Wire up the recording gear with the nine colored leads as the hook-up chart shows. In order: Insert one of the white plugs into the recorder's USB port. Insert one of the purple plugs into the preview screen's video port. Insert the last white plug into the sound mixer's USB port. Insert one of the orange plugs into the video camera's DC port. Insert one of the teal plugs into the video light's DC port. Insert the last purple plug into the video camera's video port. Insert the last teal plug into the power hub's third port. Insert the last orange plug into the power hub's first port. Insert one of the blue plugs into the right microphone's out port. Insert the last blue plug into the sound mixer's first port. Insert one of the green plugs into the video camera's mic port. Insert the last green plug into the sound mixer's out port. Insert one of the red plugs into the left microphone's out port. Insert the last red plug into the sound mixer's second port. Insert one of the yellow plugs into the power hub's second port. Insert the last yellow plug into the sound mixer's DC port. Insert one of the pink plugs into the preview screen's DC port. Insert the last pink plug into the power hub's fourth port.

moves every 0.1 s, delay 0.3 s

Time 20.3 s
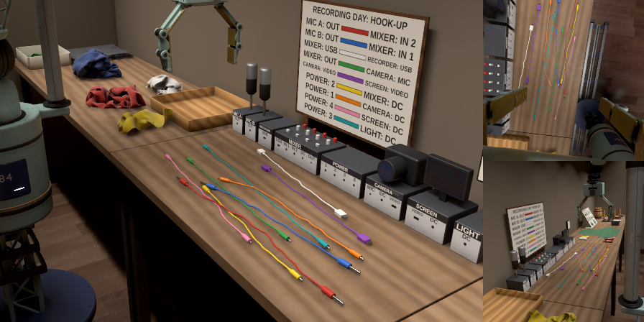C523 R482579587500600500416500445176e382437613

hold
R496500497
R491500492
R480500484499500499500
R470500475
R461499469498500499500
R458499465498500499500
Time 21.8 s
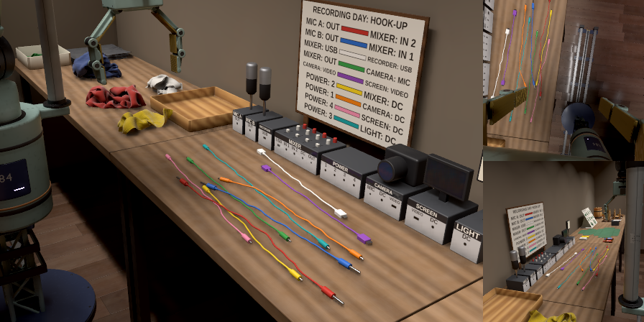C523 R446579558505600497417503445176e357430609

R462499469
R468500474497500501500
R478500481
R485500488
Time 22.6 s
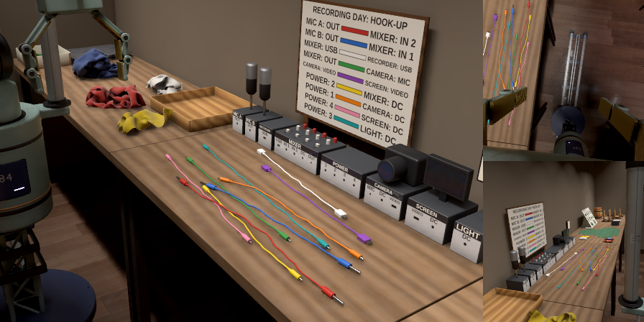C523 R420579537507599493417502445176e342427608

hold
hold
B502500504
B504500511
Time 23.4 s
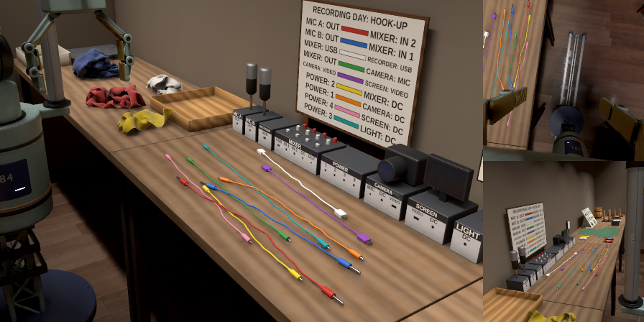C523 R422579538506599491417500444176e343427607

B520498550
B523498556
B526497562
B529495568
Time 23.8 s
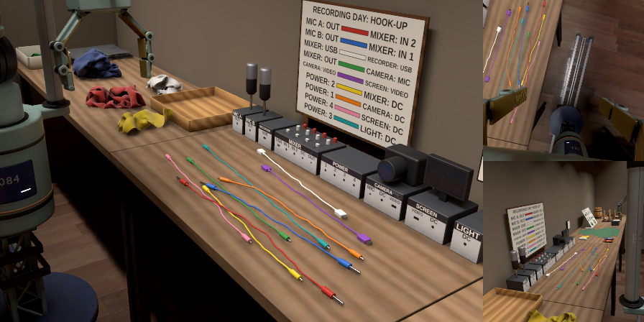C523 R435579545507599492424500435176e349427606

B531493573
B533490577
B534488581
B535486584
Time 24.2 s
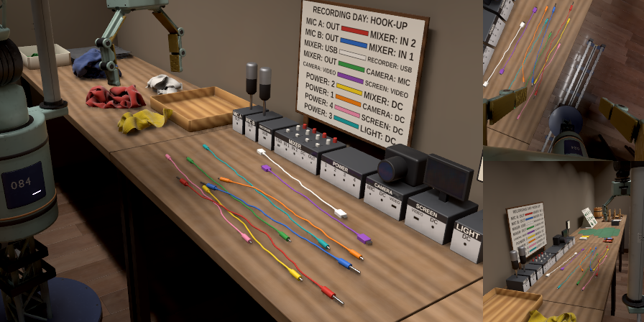C523 R455579559508599493437499422176e359427604

B535483586
R499500499 B535480587
B535478588
B533476588
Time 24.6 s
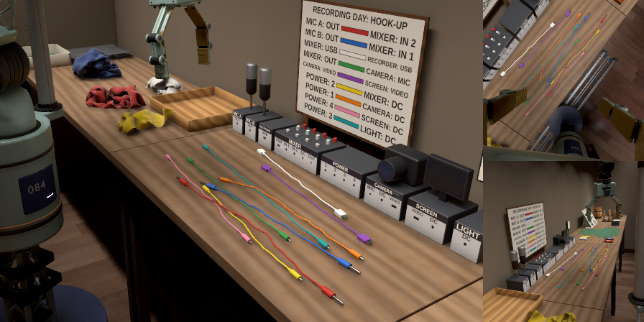C523 R475579579509599494457499410176e370427600

B530474587
B528473585
B525473583
B522473579
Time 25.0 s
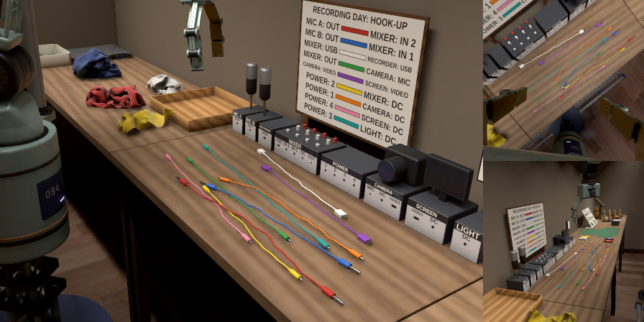C523 R487579601510599497481499402176e381427597

B519474576
B517475571
B514476567
B511478561
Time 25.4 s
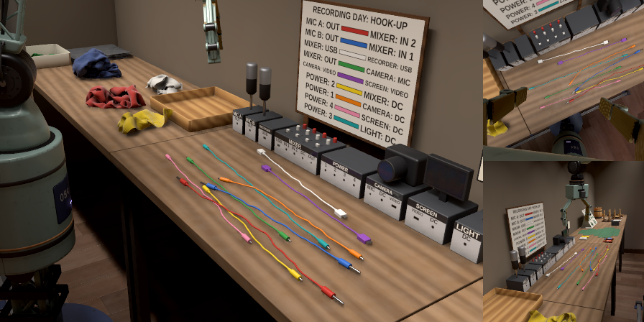C523 R489579623511599499505499400176e389427594

B508480554
B506483547
B505486541
B504488534
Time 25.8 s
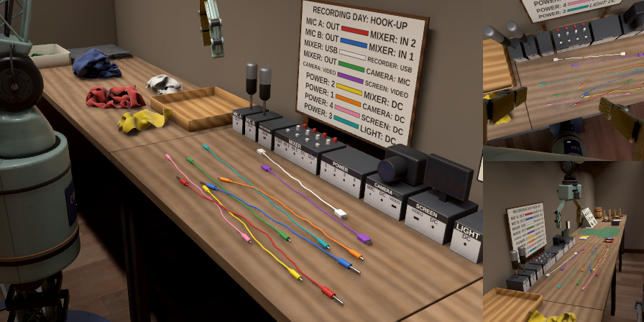C523 R486579639511599501523499403176e393427592

B503491526
B502494517
B500497509
hold
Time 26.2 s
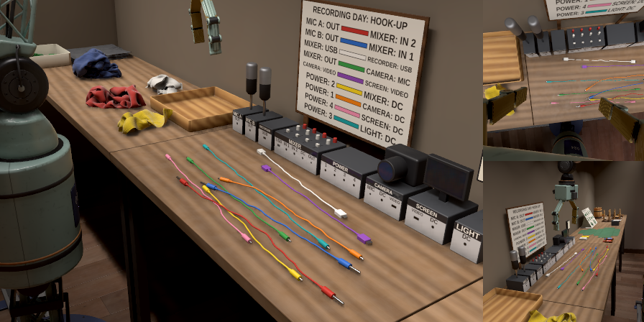C523 R481579648510599503534499406176e394427590

hold
hold
hold
hold
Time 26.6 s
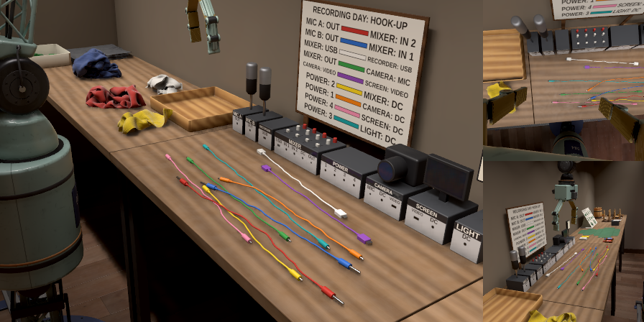C523 R479579650510599504536500407176e394427590

hold
R500502500
R500506500e500507500
R500514500e499514500
R500521500e500521500
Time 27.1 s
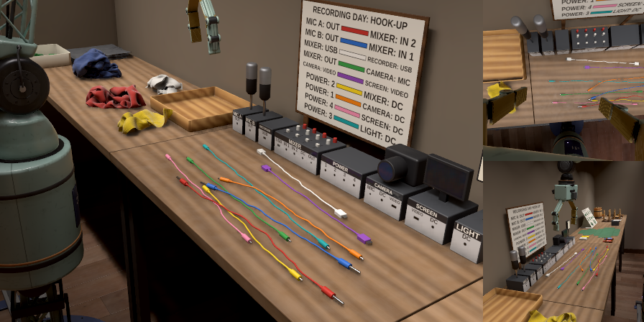C523 R479579650510599504536500407176e394427590

R500526500e502523501
R500527500e502523502
R500524500e501522501
R500521500e499521500
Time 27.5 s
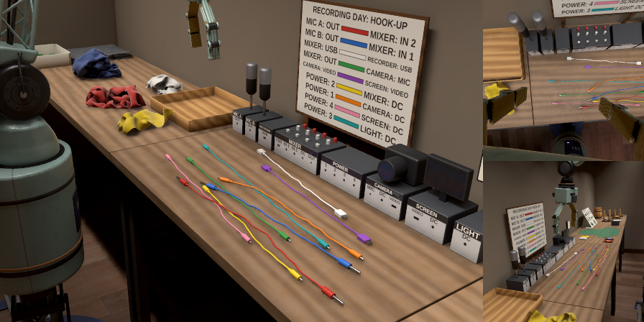C523 R479585650510599504536500407176e394432590

R500520500e499521499
R500520500e499521499
R500521500e500521500
R500521500e500521500
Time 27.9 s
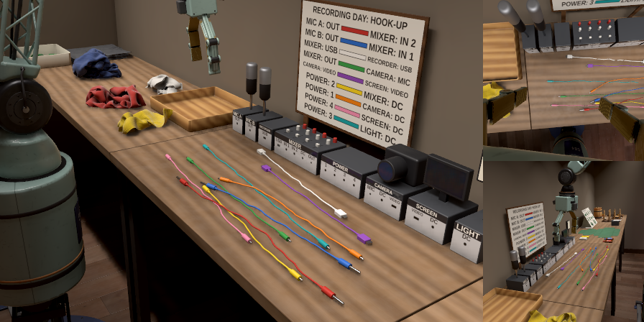C523 R479595650510599504536500407176e395441590

R500521500e500521500
R500520500e499521500
R500517500e498521499
R500512500e496518497
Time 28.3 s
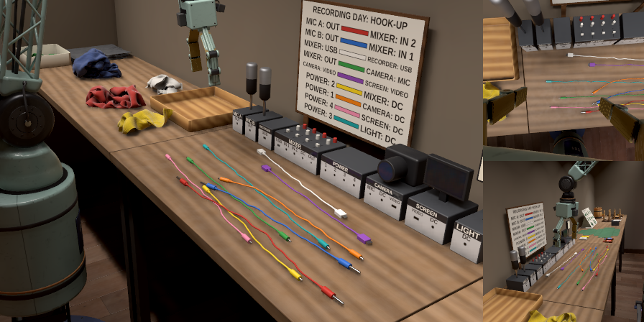C523 R479604650510599504536500407176e395450590

hold
R500501500
hold
hold
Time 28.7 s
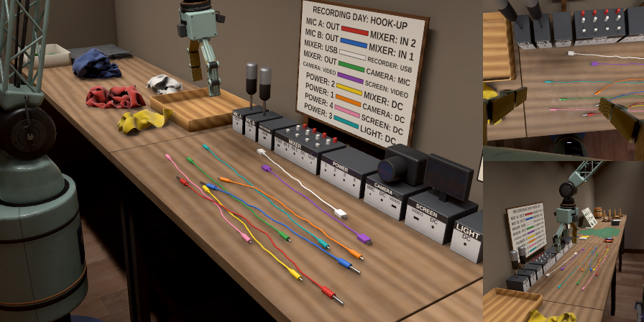C523 R479611650510599504536500407176e394458590

hold
R503503500500498500460
R507506501500494500460
R512510502500489500460
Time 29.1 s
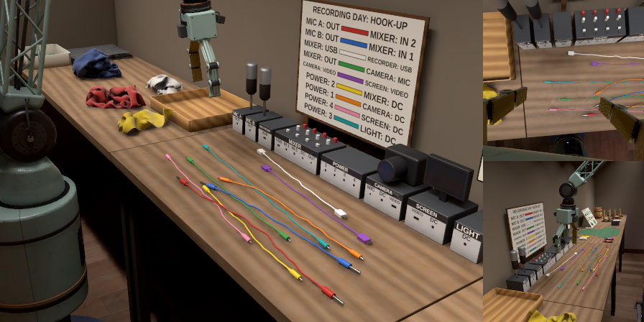C523 R479611650510599504536500407176e394459590

R516512502500485500460
R518514503500483500460
R519515503500482500460
R519515503500482499460
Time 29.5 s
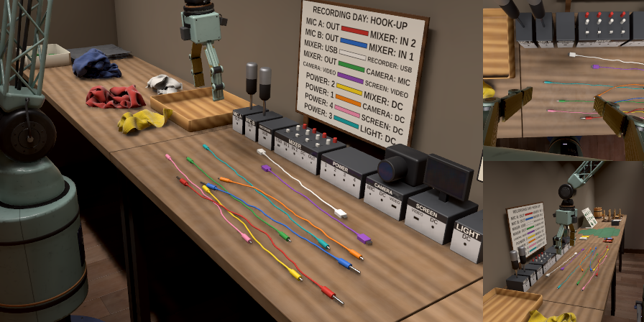C523 R482613651509599505544500410149e397459591

R519514502500482499460
R519514503501482499460
R519515503501481499460
R519515503500481499460
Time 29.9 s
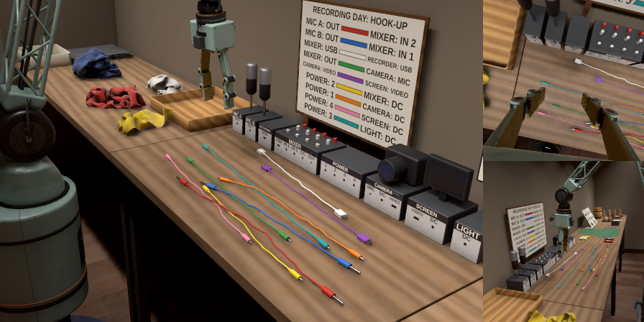C523 R490619652507600507566500425091e406462595

R519514503500482499500
R519514502500482499500
R518514502500482499500
R518515503500482499500
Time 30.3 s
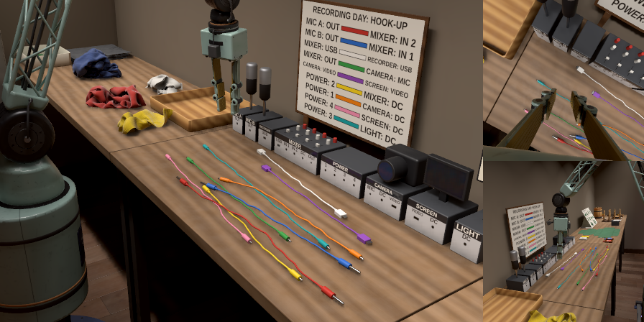C523 R498625653505599509584501445034e416466599

R519515503501482499500
R520514503501481499500
R519515502500481499500
R519515503500482499500
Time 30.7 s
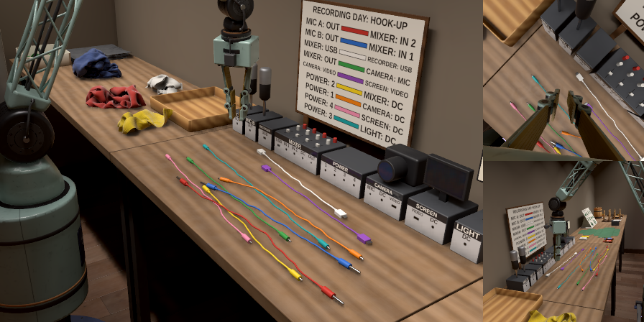C523 R505631654502600509595501469023e425470603

R519515503500482499500
R519514502501482499500
R518514502501482499500
R518514502500482499500
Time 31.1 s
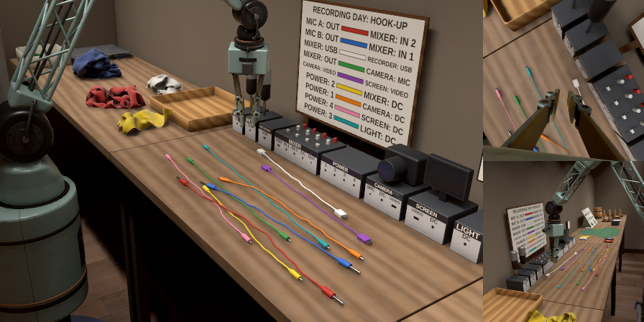C523 R513637655499599510600501496023e435475606

R517514504500483499500
R516512503500485499500
R513510501500488499500
R509507501500492499500
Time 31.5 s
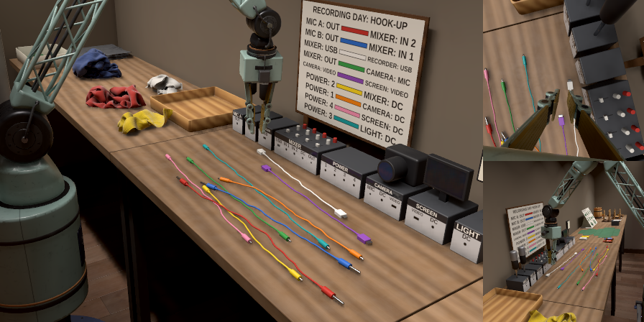C523 R521643656497599510597501523023e445481608

R506505501501496499500
R503502501501498499500
hold
R500500500
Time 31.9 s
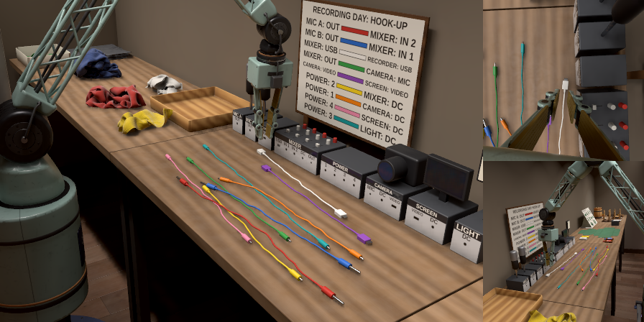C523 R527648657495599509592501540023e451485611

hold
R500501499500500500494
R500507499
R501514498500499500500
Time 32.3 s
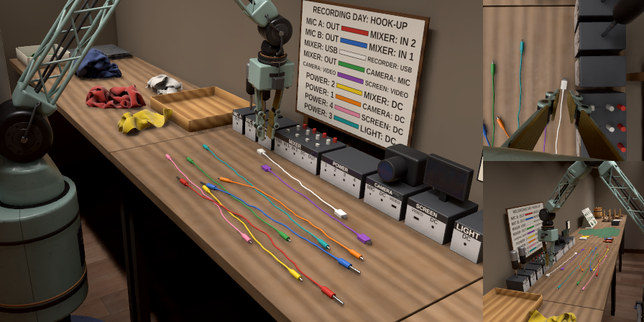C523 R527648657496599510591500542023e452485611

R502523497500498500500
R502527496
R501524497
R500516498
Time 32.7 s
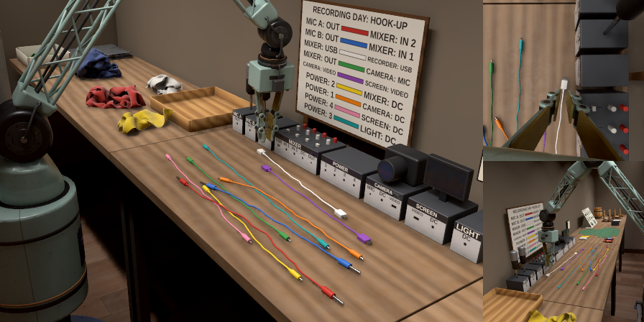C523 R528651657495599510591500542017e453487611

R500506499500499499500
hold
hold
hold
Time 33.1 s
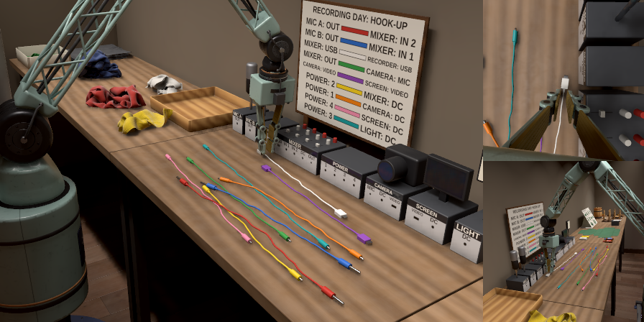C523 R528660655495599510590500544017e459491613

R500501500
R500503500
R500505500
R500505500
R500505500
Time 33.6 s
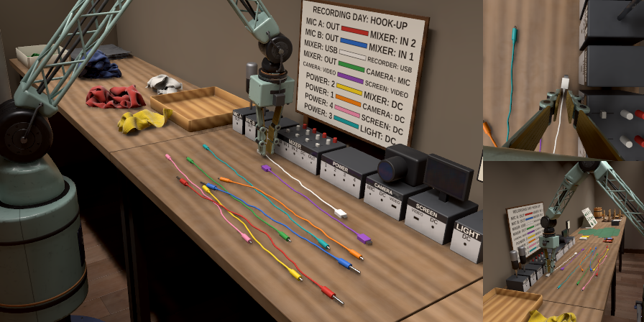C523 R528661655496599510590500544017e459491613

R500505500
R499505500
hold
hold
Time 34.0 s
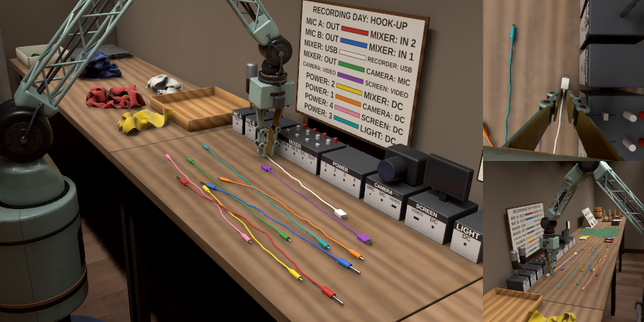C523 R528663655496599510590500544017e460492613

hold
R500500500500500500484
hold
hold
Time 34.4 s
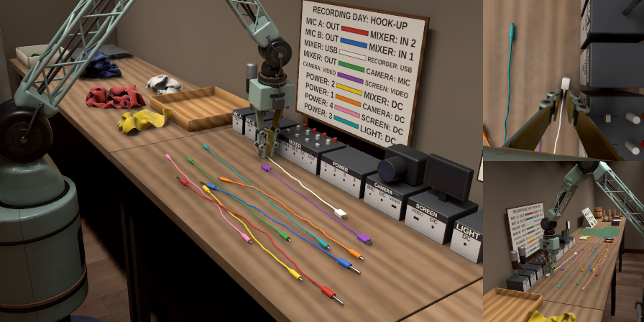C523 R528664655496599510590500544017e460492614

hold
hold
hold
R497499499
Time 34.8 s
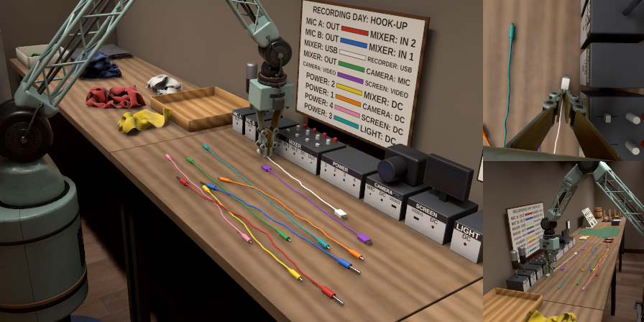C523 R528664655496599510590500544006e460492614

R494498498
R490498496
R488500495
R490501496
R494501498
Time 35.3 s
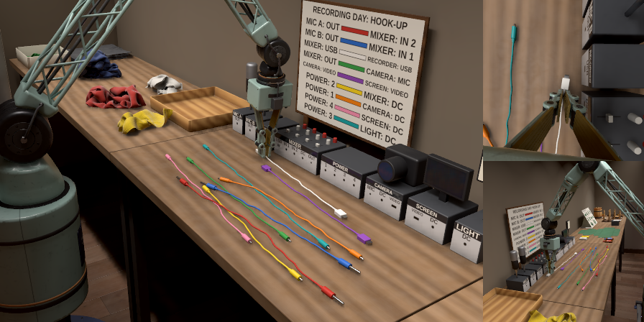C523 R526663655496599510590499544006e459491613

hold
R500500500
R500500500
hold
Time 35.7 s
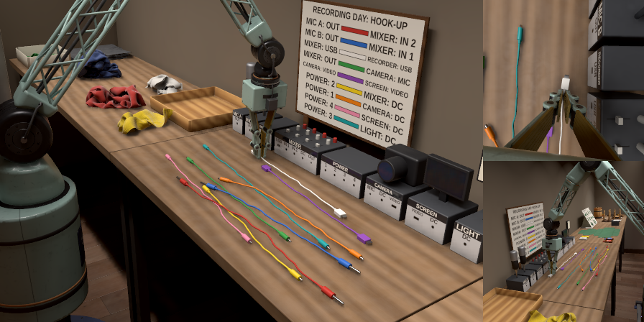C523 R523664653496599510590499544006e457490612

R500500500500500500526
R500499500
R500498500
R500498500
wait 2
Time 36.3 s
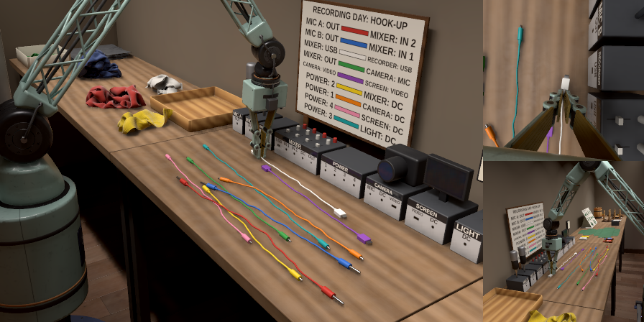C523 R523664653496599509590500544006e457490613

hold
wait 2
R498500504500501500500
R496500508
R494500512
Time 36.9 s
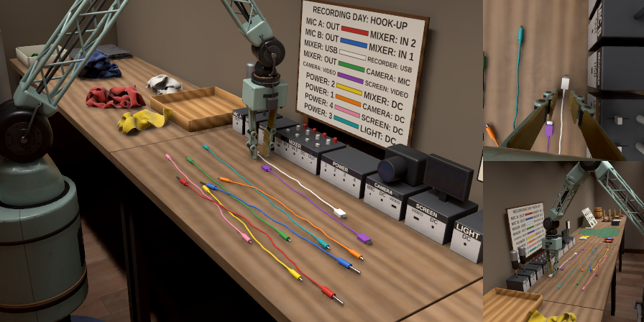C523 R523663653496599509590500544032e457490612

R494500512
R495501510
R497501507
hold
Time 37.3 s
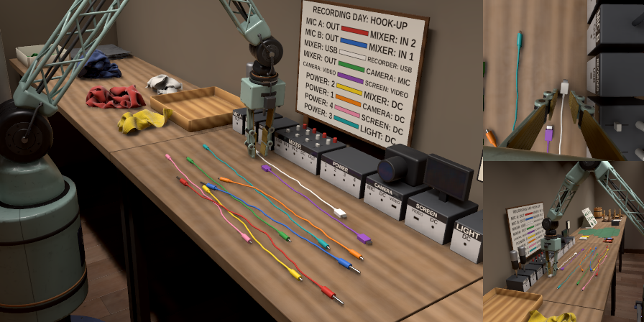C523 R521663657496599509590500544032e456490614

hold
hold
R500500500500500500483
hold
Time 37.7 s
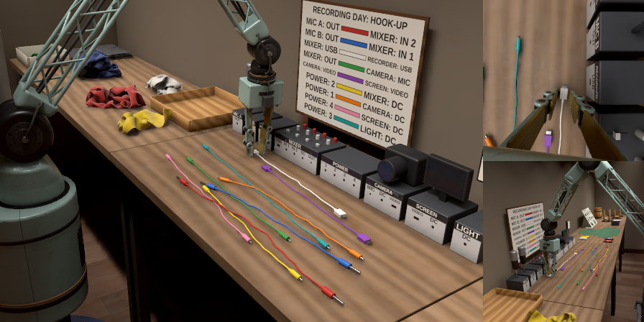C523 R520663659496599509590500544032e456490616

hold
R500501500
hold
hold
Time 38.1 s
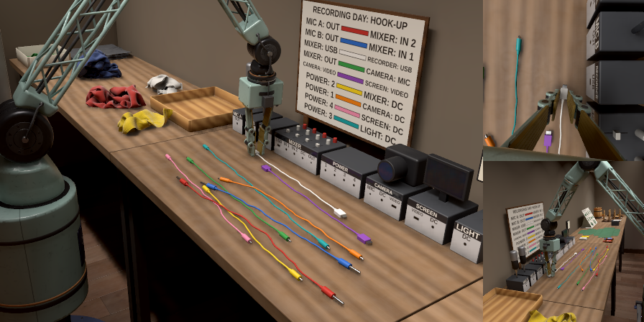C523 R520664659496599509590500544020e456490616

R500501500500500500495
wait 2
R500495500500502500490
R500490500500506500500
R500487500500512500500
R500489500500516501500
R500490500500518501500
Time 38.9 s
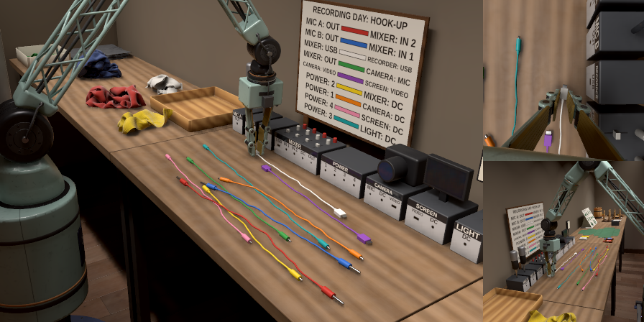C523 R520663659496599509590500543019e455489616

R500490500500519500500
R500490500500520500500
R499489500500520500500
R499490501500519500500
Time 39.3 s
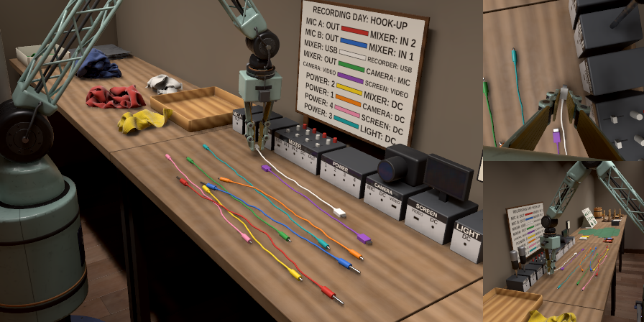C523 R520658659497599510597500523019e452487614

R499490502500519500500
R498491504499519500500
R497491505499519501500
R496495507500520500500
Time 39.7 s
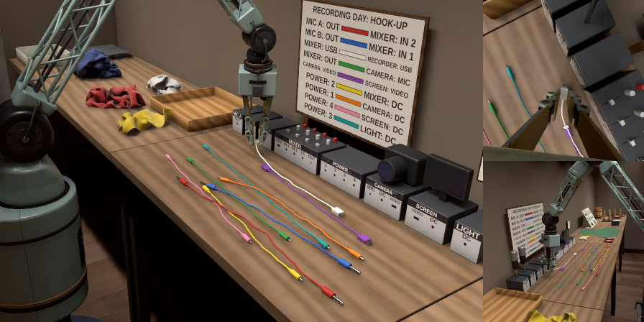C523 R520654659501599511600500494019e448484613

R495499508500520500500
R494502508500519500500
R495504508500519500500
R496505508501520500500
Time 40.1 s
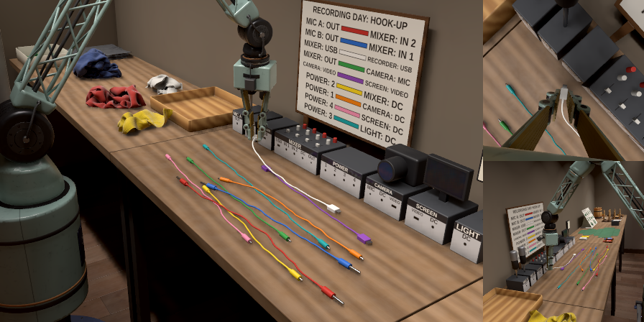C523 R519650661503600509594500466019e444482613

R497505508501520500500
R497505508500519500500
R498506508500519500500
R501506508500517500500
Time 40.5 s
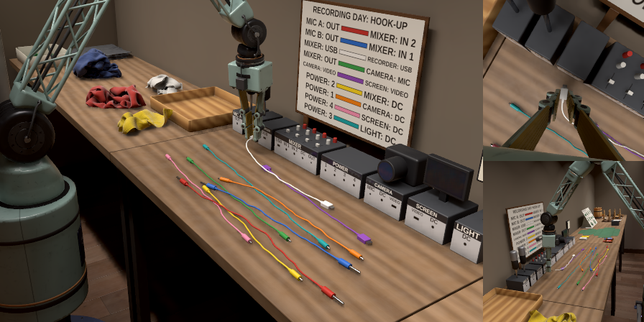C523 R517652665506599508581500441019e443482616

R503505507500513500500
R505504506500508500500
R507504506500504500500
R506503505
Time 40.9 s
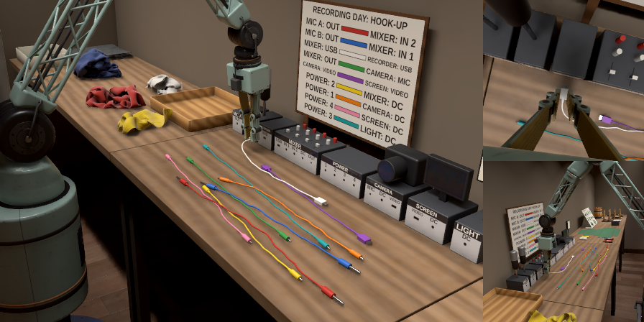C523 R516654668508599506562500422019e443483619

R503501503
R501500501501500499500
hold
hold
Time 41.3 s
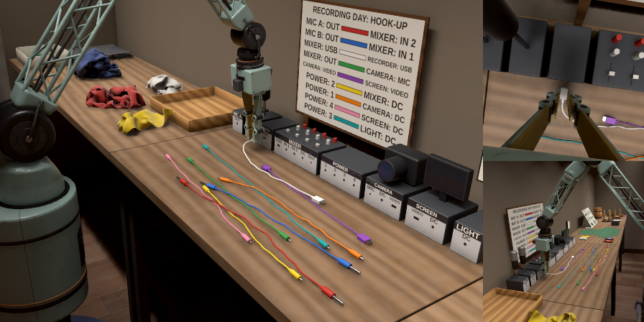C523 R519656670508600505556500417019e445485622

hold
hold
R502500501
R504500503499500500500
R505500503
